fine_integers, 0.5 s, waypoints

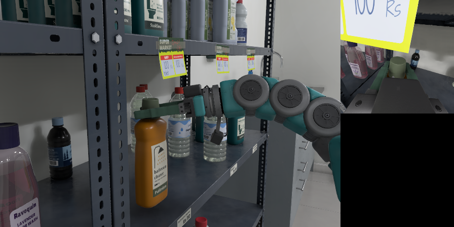R 427 88 1103, 93 33 -17, 34 -94 1, 43. Camera 43 653 1224, 48 -86 -18, -87 -49 0
42658,8836,110280,-22162,-3930,-18680,4289

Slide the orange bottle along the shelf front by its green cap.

42703,10702,110316,-22144,-3946,-18660,3332
